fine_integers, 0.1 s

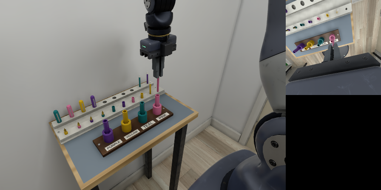R 471 -100 156, 0 0 -100, 0 -100 0, 6. Base. Camera 81 258 434, 66 -49 -57, -61 -79 -3
47059,-10020,15631,31371,11,24,634,0,0,0

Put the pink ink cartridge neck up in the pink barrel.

46332,-9328,15256,31407,6,-54,645,14,10,-2
